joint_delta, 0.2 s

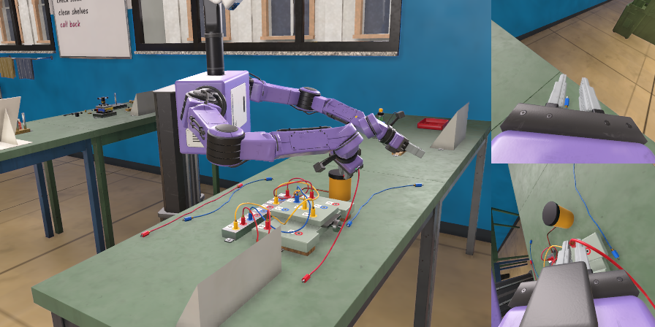R joints 72 62 102 100 -37 -73 0, 508 -160 159, 0 73 -68, 71 -48 -52, 12. L joints 76 30 90 74 -142 -66 -80, 757 195 135, 85 18 -50, 21 -98 0, 27. Torso joints 831. Base. Camera 551 -1553 605, -24 93 -29, 97 24 -3

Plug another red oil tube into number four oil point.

R497515511530488490415488 L500500500500500500500500 B500500500
